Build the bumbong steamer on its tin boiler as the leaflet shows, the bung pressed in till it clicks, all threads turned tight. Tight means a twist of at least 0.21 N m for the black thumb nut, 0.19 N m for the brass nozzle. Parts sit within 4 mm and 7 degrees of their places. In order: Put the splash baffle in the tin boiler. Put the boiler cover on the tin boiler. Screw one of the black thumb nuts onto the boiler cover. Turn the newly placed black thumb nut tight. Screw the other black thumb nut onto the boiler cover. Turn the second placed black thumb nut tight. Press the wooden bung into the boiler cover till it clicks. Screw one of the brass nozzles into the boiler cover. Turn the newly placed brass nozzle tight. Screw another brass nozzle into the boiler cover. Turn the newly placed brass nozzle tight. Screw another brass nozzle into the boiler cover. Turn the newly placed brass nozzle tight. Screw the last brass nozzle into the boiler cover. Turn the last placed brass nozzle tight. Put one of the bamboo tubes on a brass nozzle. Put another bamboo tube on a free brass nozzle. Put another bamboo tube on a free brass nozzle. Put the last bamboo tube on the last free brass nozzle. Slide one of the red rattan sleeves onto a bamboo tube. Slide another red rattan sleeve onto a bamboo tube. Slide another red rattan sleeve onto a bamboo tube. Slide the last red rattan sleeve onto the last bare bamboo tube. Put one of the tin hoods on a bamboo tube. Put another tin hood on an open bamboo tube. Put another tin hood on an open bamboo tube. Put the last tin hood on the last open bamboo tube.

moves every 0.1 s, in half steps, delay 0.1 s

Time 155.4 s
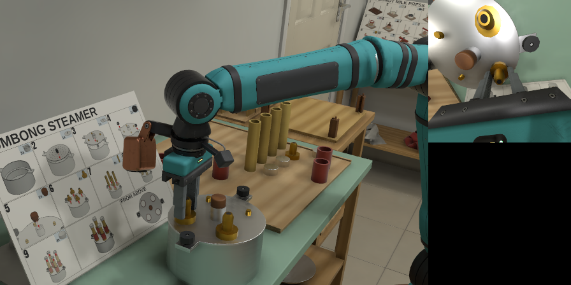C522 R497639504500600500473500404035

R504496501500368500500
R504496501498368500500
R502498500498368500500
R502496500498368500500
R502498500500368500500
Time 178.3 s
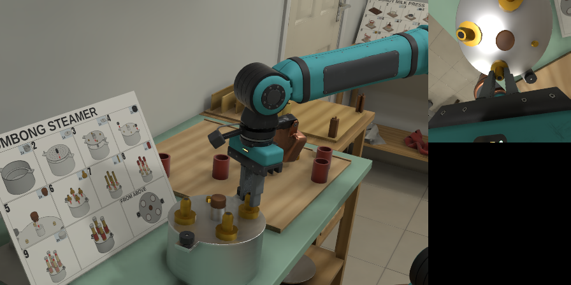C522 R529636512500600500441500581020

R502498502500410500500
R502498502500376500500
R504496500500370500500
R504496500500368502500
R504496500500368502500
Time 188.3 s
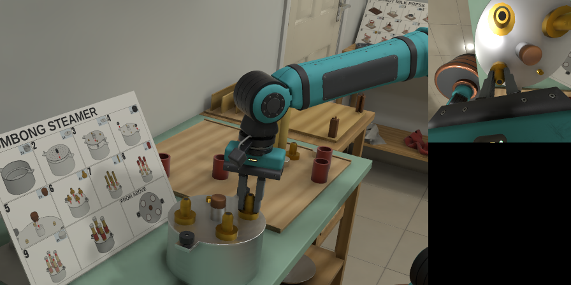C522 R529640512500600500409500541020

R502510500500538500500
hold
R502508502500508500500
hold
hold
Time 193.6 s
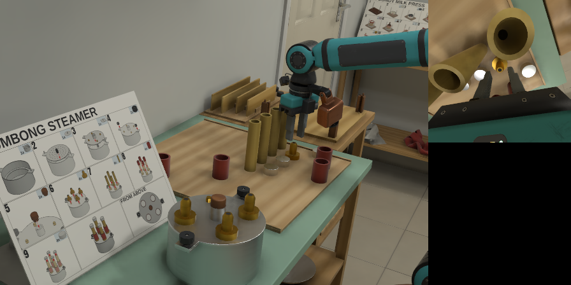C522 R569652642500600500577500564035

R501526496
R501536496
R501536496
R500526498
R502518500
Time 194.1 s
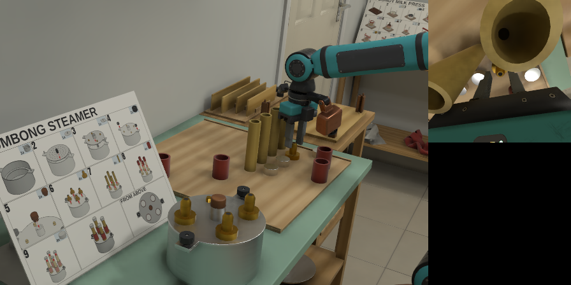C522 R569659641500600500577500564035

R502510500
R502506500500500500465
hold
hold
hold
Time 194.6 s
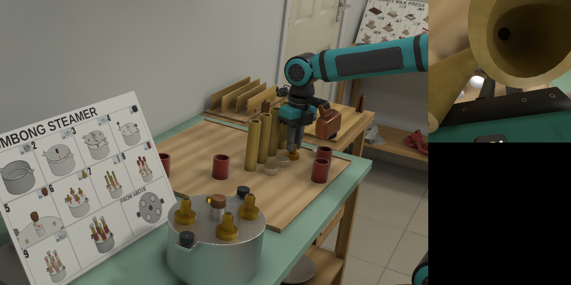C522 R569661642500600500577500564020

R500494498
R500476496
R497456492500498500500
R488440469500494500500
R475436443500488500500
R456440407500482500500
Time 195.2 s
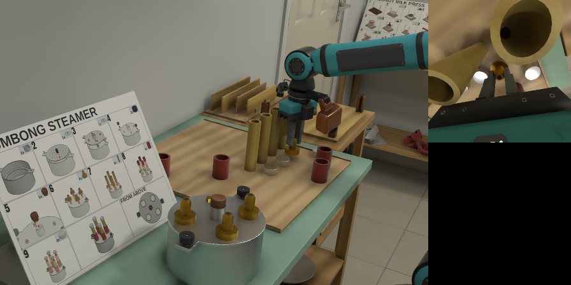C522 R567654639500600500576500565020

R443450384500476502500
R435460367500472502500
R433466363498468502500
R432468361498466500500
R432470361498464500500
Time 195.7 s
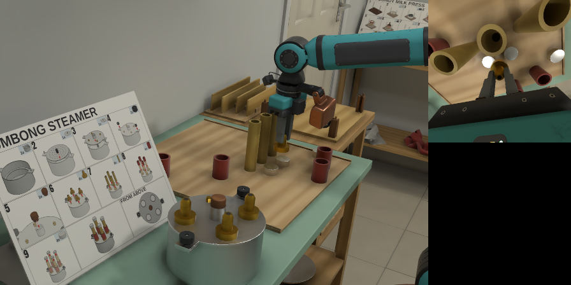C522 R554644613500600501562499579020

R432470359498462500500
R432468359498460500500
R432468361498460500500
R432470361498460500500
R432470361498460500500
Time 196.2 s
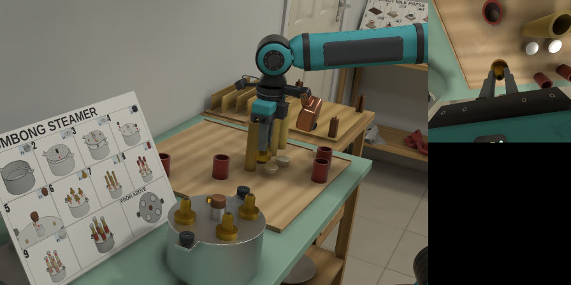C522 R539637582501600501536499593020

R432470361498460500500
R432470361498462500500
R432468361498464502500
R433470363498468502500
R435470367498470500500
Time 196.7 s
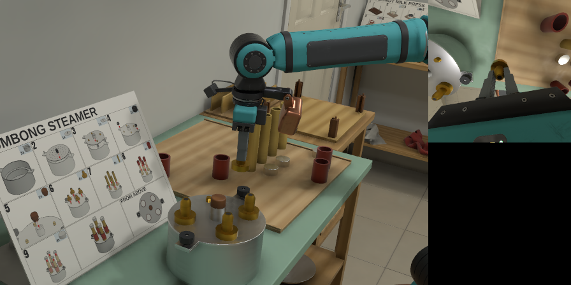C522 R523631552500600501508499600020

R440476378498476500500
R446484392498480500500
R457500413498486500500
R467512432498490500500
R481524458498494500500
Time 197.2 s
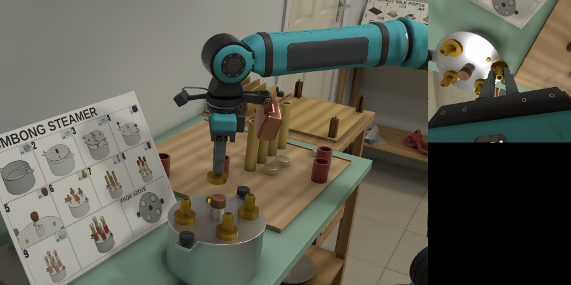C522 R511628527501600501492499600020

R492526481
R500518496
hold
hold
hold
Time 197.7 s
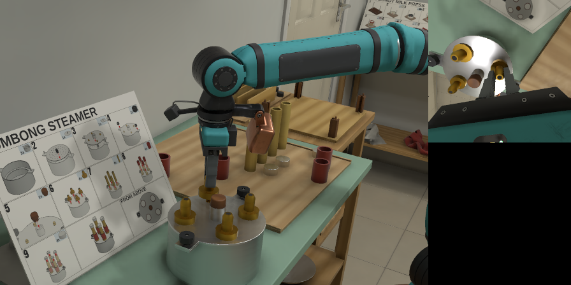C522 R509633524501600500490500600020

hold
hold
R504496501
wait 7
R504500501500500502500
R504504501
R504506501
R504508500
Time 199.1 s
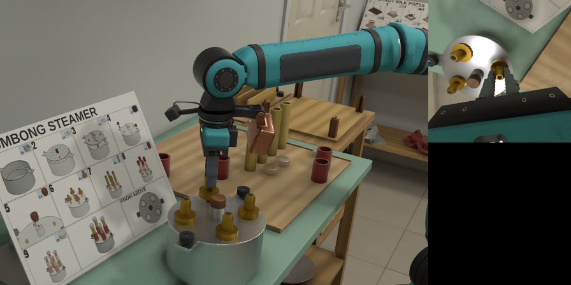C522 R509633524500600500490500600020

R502508500
R502508500500508500500
R502502502500544500500
R504500501500586500500
R504498500500618500500
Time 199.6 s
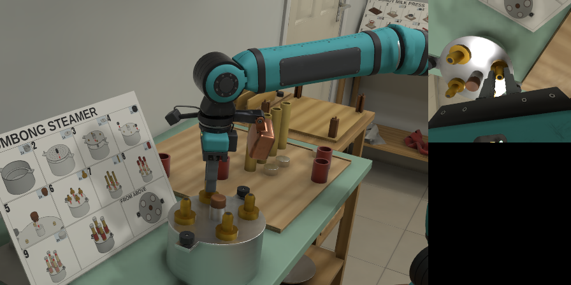C522 R509635524500600500504500600020

R504498500500630500500
R502498500500632500500
R502498502500630500500
R504498501500630500500
R504498501500630500500
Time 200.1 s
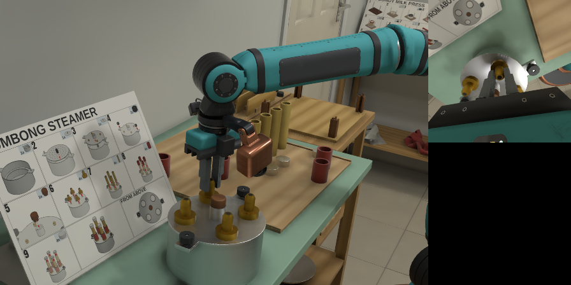C522 R509635524500600500586500552020

R504498501500630500500
R504498501500630500500
R504498501500630500500
R504498501500632500500
R504498501500632500500
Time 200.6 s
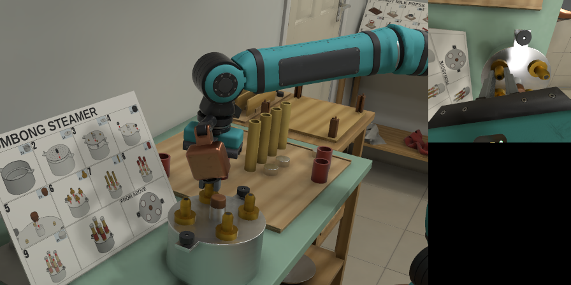C522 R509635524500600500589500455020

R504498501500630500500
R504498501500630500500
R504498501500630500500
R504498501500630500500
R504498501500630500500
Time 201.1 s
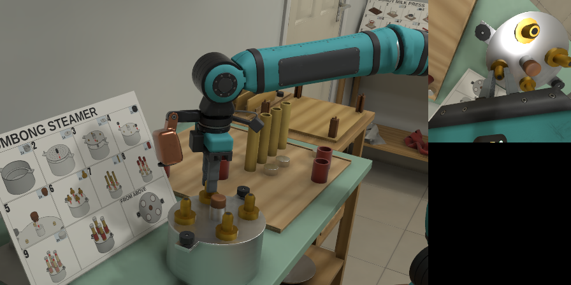C522 R509635524500600500510500400020

R504498501500630500500
R504498501500632500500
R504498500500632500500
R504498500500630500500
R504498500500630500500
